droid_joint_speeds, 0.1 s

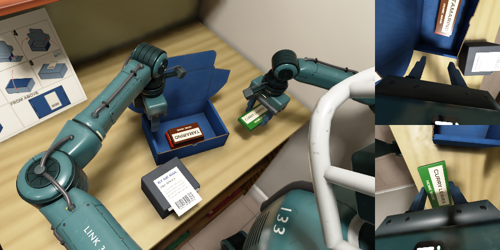R joints 65 58 -66 113 79 -96 -48, 417 -261 108, 1 1 -100, 99 16 1, 54. L joints 85 19 -81 79 85 -94 -39, 517 57 151, 0 -4 -100, -99 15 0, 55. Torso joints 378. Base. Camera 113 269 758, 45 -39 -80, -50 -85 13

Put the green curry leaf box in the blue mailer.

[0.14, -0.84, -0.08, -0.43, -0.15, -0.18, 0.74, 0.53, 0.07, 0.29, 0.16, -0.34, 0.10, -0.11, -0.62, 0.53, 0.000, 0.000, 0.000, 0.00]
